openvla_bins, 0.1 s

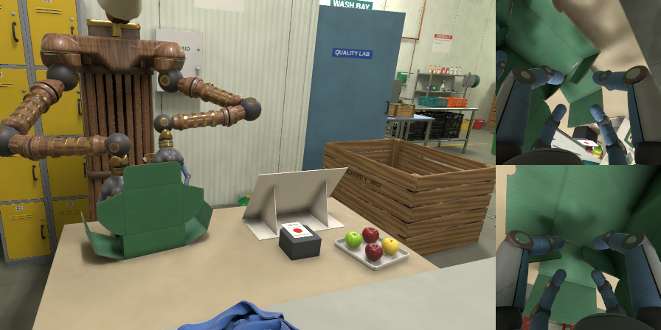R -455 202 1230, -5 96 28, 10 29 -95, 74, tips 0 -46 179, 46 0 179, 0 48 180, -46 0 179. L -319 107 1401, 13 99 -5, -45 11 89, 72, tips 0 46 179, 46 0 179, 0 -46 179, -46 0 178. Base. Camera 682, 5 -95 -29

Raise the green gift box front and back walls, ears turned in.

128 128 128 128 128 128 108 128 128 128 128 128 128 128 127 128 128 128 128 128 128 128 128 128 128 94 128 128 128 128 128 128 128 128 128 128 128 128 128 128 128
